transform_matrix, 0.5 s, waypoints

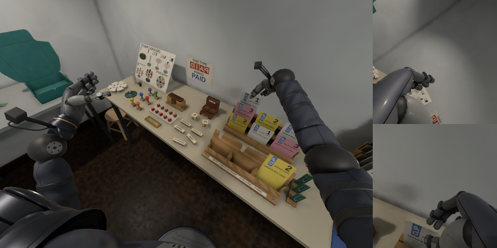R 808 -147 249, 18 35 -92, 92 -39 3, 15, tips 15 32 125, 24 61 126, 6 62 126, -10 40 66, -21 39 60. L 431 404 438, 83 -53 16, -51 -85 -13, 96, tips 15 12 123, 21 -106 124, 4 -106 125, -13 -107 122, -28 -104 102. Camera 126 22 683, 65 19 -74, 28 -96 0
right matrix: 0.350 0.919 0.182 0.808 0.851 -0.393 0.348 -0.147 0.391 0.033 -0.920 0.249; gripper: 0.015; thumb: 0.015 0.032 0.125; index: 0.024 0.061 0.126; middle: 0.006 0.062 0.126; ring: -0.010 0.040 0.066; little: -0.021 0.039 0.060
left matrix: -0.208 -0.510 0.835 0.431 -0.026 -0.850 -0.526 0.404 0.978 -0.131 0.164 0.438; gripper: 0.096; thumb: 0.015 0.012 0.123; index: 0.021 -0.106 0.124; middle: 0.004 -0.106 0.125; ring: -0.013 -0.107 0.122; little: -0.028 -0.104 0.102

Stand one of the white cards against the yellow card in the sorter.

right matrix: 0.352 0.917 0.186 0.808 0.850 -0.396 0.348 -0.147 0.393 0.035 -0.919 0.239; gripper: 0.003; thumb: 0.015 0.039 0.125; index: 0.024 0.055 0.126; middle: 0.006 0.056 0.126; ring: -0.010 0.040 0.065
left matrix: -0.208 -0.510 0.835 0.431 -0.026 -0.850 -0.526 0.405 0.978 -0.131 0.164 0.438
